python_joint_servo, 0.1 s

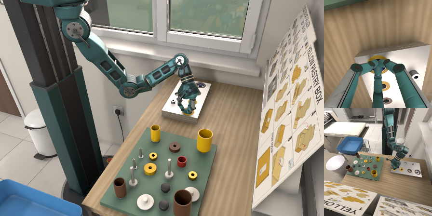R joints -34 24 98 -38 -102 -126, 482 190 54, 1 1 -100, -82 58 -1, 0, tips 0 -8 154, 8 4 154, -3 2 149. Torso joints 685. Base. Camera 793 -719 810, -35 71 -61, 90 44 -1
arm.servo_j([-0.594, 0.427, 1.706, -0.664, -1.776, -2.191])
arm.gripper.move(0.000)
arm.move_thumb(0.000, -0.008, 0.154)
arm.move_index(0.008, 0.004, 0.154)
arm.move_middle(-0.003, 0.002, 0.149)
torso.move(0.685)
base.move(0.000, 0.000, 0.000)

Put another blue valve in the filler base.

arm.servo_j([-0.602, 0.438, 1.700, -0.667, -1.792, -2.197])
arm.move_thumb(0.000, 0.002, 0.149)
arm.move_index(-0.002, -0.001, 0.148)
arm.move_middle(0.001, 0.000, 0.148)
